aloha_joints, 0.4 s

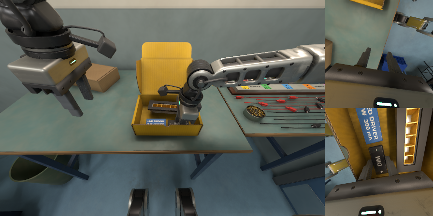R joints 98 34 -104 117 -87 71 -8, 366 -70 24, 0 14 -99, 100 -2 0, 37. L joints 131 49 -105 126 -61 97 -18, 314 193 188, 1 14 -99, -100 2 0, 46. Torso joints 302. Base. Head -1 47. Camera 120 -1 374, 68 -1 -73, -2 -100 0
[2.288, 0.856, -1.827, 2.195, -1.072, 1.685, -0.319, 0.42, 1.716, 0.600, -1.819, 2.042, -1.517, 1.234, -0.137, 0.34, 0.302, 0.000, 0.000, 0.000, -0.015, 0.820]

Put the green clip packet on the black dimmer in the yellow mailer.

[2.287, 0.854, -1.828, 2.194, -1.073, 1.685, -0.319, 0.42, 1.709, 0.601, -1.824, 2.041, -1.527, 1.229, -0.137, 0.47, 0.302, 0.000, 0.000, 0.000, -0.015, 0.820]
